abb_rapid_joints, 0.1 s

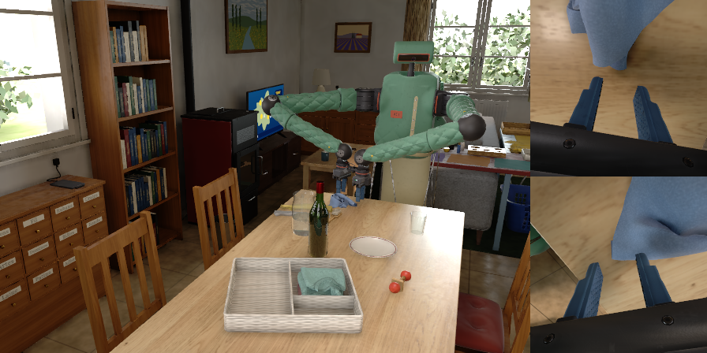R joints 90 59 -123 136 63 -68 9, 490 -248 47, 4 -1 -100, 96 -28 4, 38. L joints 90 13 -115 112 77 -67 0, 564 -129 48, 3 -1 -100, -98 21 -3, 35. Torso joints 699. Base. Camera 2655 321 811, -87 -40 -30, -42 91 0
T_ROB_R: MoveAbsJ [90.4,59.2,-122.7,136.2,62.7,-68.3,8.9], vmax, fine, tool0;
T_ROB_R: g_MoveTo 37.7;
T_ROB_L: MoveAbsJ [89.6,13.1,-114.5,112.4,77.4,-67.4,0.0], vmax, fine, tool0;
T_ROB_L: g_MoveTo 35.2;
Set_torso [698.8];
Set_base [0.0,0.0,0.0];

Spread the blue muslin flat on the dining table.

T_ROB_R: MoveAbsJ [90.1,58.9,-122.9,135.8,62.4,-67.8,7.6], vmax, fine, tool0;
T_ROB_L: MoveAbsJ [89.0,12.8,-114.4,112.0,77.1,-67.7,3.0], vmax, fine, tool0;
T_ROB_L: g_MoveTo 32.2;
Set_base [0.0,0.1,0.0];
